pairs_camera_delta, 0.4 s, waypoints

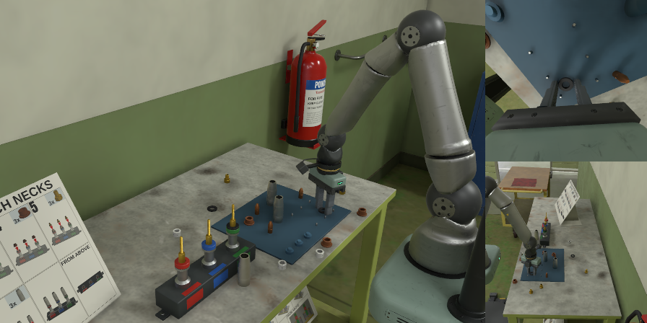R 237 135 1358, -2 91 42, -49 -38 79, 32. Base. Camera 1525, 2 -91 -42

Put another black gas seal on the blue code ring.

position x=+0 y=-4 z=-2 grip=-32 | base forward=+0 left=+0 turn_left=+0.0
